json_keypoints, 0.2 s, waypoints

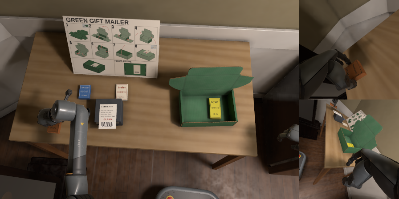R 414 -290 146, -1 0 -100, 57 82 0, 23, tips 17 19 124, 26 74 125, 6 44 74, -13 40 67. L 416 687 87, 0 0 -100, 7 -100 0, 29, tips 16 -13 124, 26 -74 125, 6 -44 68, -13 -41 59. Base. Camera 145 216 1213, 34 5 -94, 12 -99 -2
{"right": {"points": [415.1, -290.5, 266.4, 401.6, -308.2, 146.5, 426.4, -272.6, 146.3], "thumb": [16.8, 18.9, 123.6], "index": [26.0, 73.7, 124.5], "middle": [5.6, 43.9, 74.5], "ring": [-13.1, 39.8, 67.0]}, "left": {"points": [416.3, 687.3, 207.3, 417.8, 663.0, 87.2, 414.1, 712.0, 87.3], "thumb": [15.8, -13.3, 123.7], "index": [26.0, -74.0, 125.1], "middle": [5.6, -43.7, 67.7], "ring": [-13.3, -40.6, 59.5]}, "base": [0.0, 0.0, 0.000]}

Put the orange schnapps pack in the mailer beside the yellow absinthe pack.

{"right": {"points": [414.8, -291.2, 266.9, 401.4, -308.9, 147.0, 426.2, -273.3, 146.8], "thumb": [16.9, 19.0, 123.6], "index": [26.0, 73.3, 124.5], "middle": [5.6, 43.8, 74.3], "ring": [-13.2, 39.8, 67.0]}, "left": {"points": [424.0, 651.0, 244.6, 421.9, 634.2, 124.6, 425.5, 668.2, 124.6], "thumb": [18.1, -27.0, 122.5], "index": [25.0, -60.5, 122.5], "middle": [5.6, -43.7, 66.1], "ring": [-13.3, -41.1, 57.8]}, "base": [-0.1, 0.0, 0.000]}
